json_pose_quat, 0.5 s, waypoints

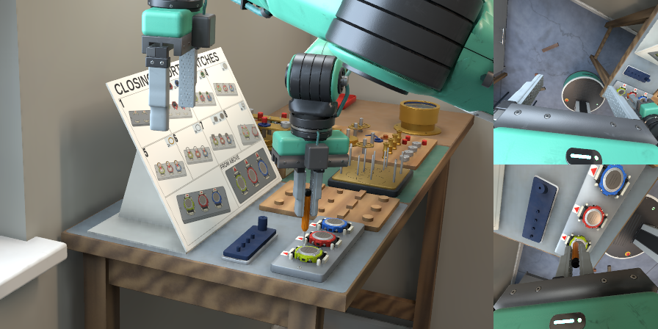R 491 -71 92, 0 0 -100, -92 -39 0, 11. L 629 217 309, 0 0 -100, 0 -100 0, 110. Base. Camera 373 1141 545, 17 -94 -30, -98 -19 4
{"right": {"position": [0.491, -0.071, 0.092], "rotation": [0.000, -0.834, 0.553, 0.000], "gripper": 0.011}, "left": {"position": [0.629, 0.217, 0.309], "rotation": [0.000, -1.000, 0.000, 0.001], "gripper": 0.110}, "base": [0.000, 0.000, 0.000]}

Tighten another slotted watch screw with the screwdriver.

{"right": {"position": [0.490, -0.071, 0.090], "rotation": [-0.001, -0.434, 0.901, -0.001], "gripper": 0.000}}
